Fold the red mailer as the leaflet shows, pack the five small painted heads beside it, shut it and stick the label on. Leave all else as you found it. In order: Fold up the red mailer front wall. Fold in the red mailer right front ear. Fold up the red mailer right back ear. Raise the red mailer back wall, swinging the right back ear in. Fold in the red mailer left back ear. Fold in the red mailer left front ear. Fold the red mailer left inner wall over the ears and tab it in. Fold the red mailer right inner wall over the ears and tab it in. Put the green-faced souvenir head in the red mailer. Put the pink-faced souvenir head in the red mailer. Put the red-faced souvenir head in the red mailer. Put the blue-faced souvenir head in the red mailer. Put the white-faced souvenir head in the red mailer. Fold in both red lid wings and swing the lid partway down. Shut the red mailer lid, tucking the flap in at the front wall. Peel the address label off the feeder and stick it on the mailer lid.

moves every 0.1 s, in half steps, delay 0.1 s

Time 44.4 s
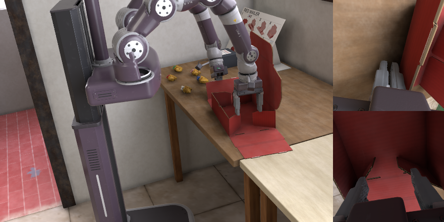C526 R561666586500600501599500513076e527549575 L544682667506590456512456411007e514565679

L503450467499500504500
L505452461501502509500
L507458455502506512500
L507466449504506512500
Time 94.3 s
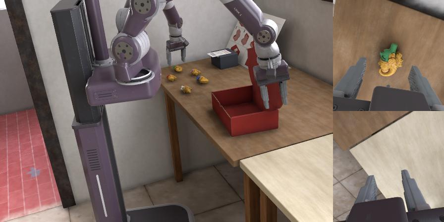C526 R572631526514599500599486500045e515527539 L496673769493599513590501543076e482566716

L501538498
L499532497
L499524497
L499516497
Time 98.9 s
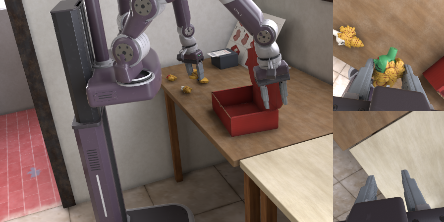C526 R572631525514599500599486500045e515527539 L519659667512599503568494427050e494534662

L558496398500536500500
L560496399499536497500
L558498403498538499500
L558498407498536499500
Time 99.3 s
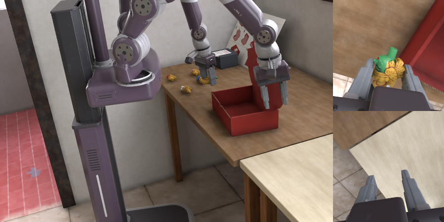C526 R572631525514599500599486500045e515527539 L531658646512599501546495411050e499536649

L560498408499536497500
L555504414499534497500
L540526436498526499500
L524550462498516499500
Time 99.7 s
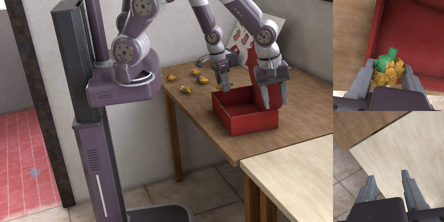C526 R572631525514599500599486500045e515527539 L544660628512599498522496402050e505540638

L510566485
L501572496
L498570499
L497562501
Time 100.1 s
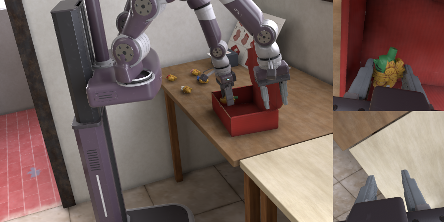C526 R572631525514599500599486500045e515527539 L546675624511599497517495402050e512552634

L497544501
L499526502
L497510501
L499502502500500500511
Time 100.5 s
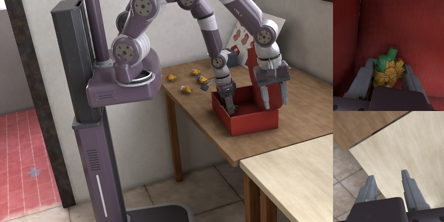C526 R572631525514599500599486500045e514527539 L546683624512599497517495402050e515560633

hold
L497500501
hold
hold
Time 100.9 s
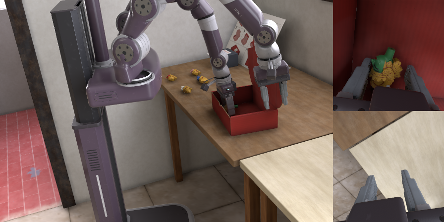C526 R572631525514599500599486500045e515527539 L547683624512599497517495402061e515561633

hold
Re507494498 L497464501
L497426501
L498408499499500497500
L497410503
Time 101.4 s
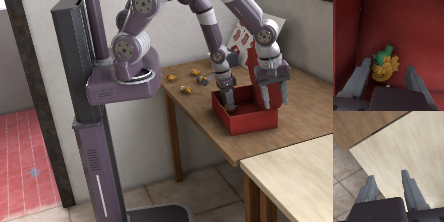C526 R572631525514599500599486500045e515526539 L546675624512599497517495402061e514553633

L495420517500492500500
L490440535501484503515
L483466558499476502500
L478490577497468501500
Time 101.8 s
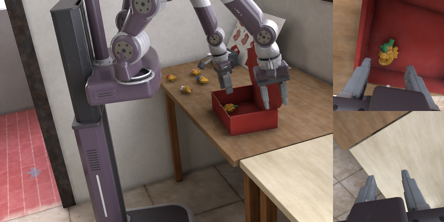C526 R572631525514599500599486500045e515527539 L545659628513599498522495403065e506539637

L475500585499464502500
L475500585499464502500
L474498587499462502500
L474498587500462500500
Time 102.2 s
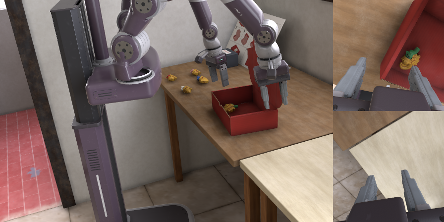C526 R572631525514599500599486500045e515527539 L540658645512599499546494412076e505536647

L474500587500464500500
L475502589502462501500
L476504594502462501500
L476504594500462500500
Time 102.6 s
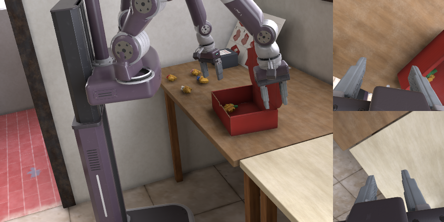C526 R572631525514599500599486500045e515527539 L535658663512599502569493428076e502536658

L478506593500464500500
L480508593502464501500
L481510596502464501500
L481512596502464501500
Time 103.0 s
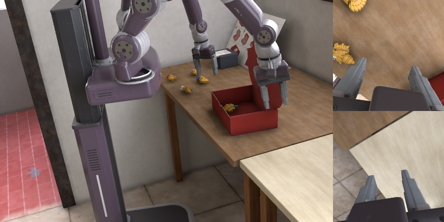C526 R572631525514599500599486500045e515527539 L531659680511599504584493447076e501537670

L481514598502464501500
L481514598502464501500
L482512598502464501500
L481512598504462501500
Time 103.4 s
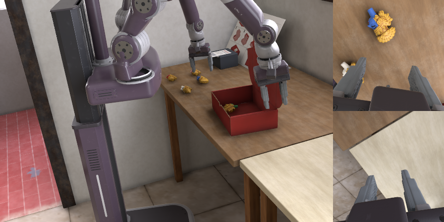C526 R572631526514599500599486500045e515527539 L527663703508599506597494475076e499542683

L482512598506462502500
L482512598507464505500
L482512598508462507500
L481514596508462507500
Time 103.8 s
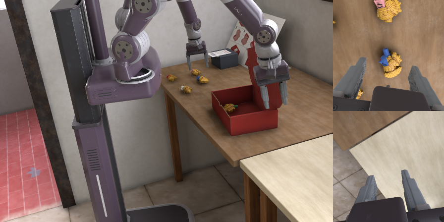C526 R572631526514599500599486500045e515526539 L523666725504599510600496502076e497548694

L481512596507462505500
L484510590506466502500
L488506558504480501500
hold
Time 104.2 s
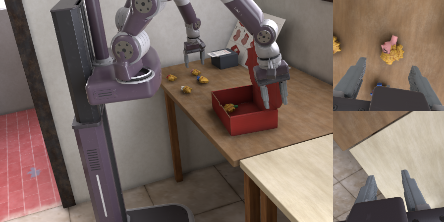C526 R572631526514599500599486500045e515526539 L520669743497599512596500527076e495558703

hold
hold
hold
L500498500500498500500
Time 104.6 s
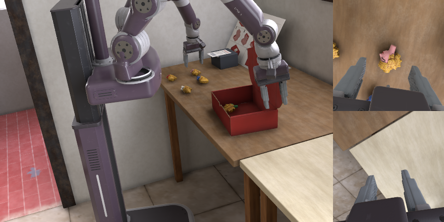C526 R572631526514599500599486500045e515526539 L519670747495599513595500532076e495559704

L499498502
hold
hold
hold
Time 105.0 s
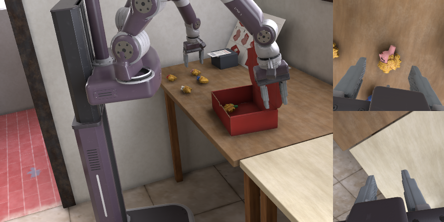C526 R572631526514599500599486500045e515527539 L519670747495599513594500533076e495559704

L503522497
L508544497
L505550498
L501548498
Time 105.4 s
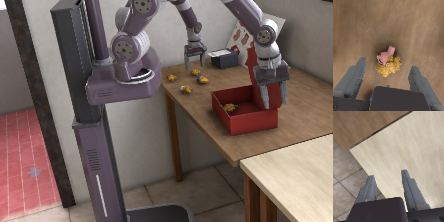C526 R572631526514599500599486500045e515527539 L520675747495599513594500533076e496563705

L498536499
L498524499
hold
hold
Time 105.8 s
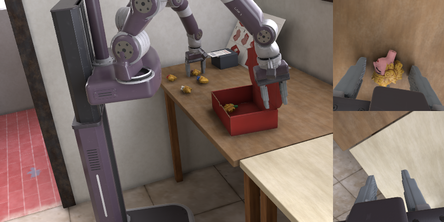C526 R572631526514599500599486500045e515526539 L520684747495599513594501533076e497571706

L499498497
hold
L498498499500500500460
L498498499500500500460
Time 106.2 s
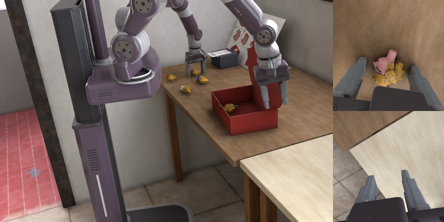C526 R572631526514599500599486500045e515526539 L520684747495599513594500533076e497571706

L498498499501500498460
L498498499501500498460
L498496499500500500490
L499498497500500500490
L499486497500500500490
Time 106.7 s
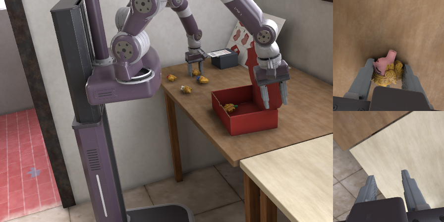C526 R572631526514599500599486500045e515526539 L520684747496599513594500533050e497571706

L498466499
L498452499
L498448499
L497460497
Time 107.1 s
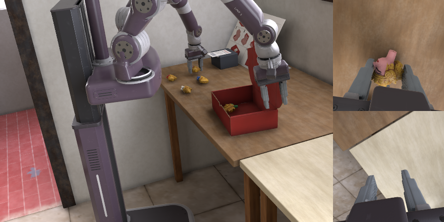C526 R572631526514599500599486500045e515526539 L520678747496599513594500533050e497566705

L499480497
hold
hold
hold
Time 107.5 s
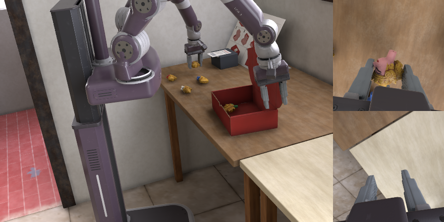C526 R572631526514599500599486500045e515527539 L520673747495599513594500533050e496562705

L504490457499516497500
L513482413498532495500
L515478398496538494500
L513478396493538495500
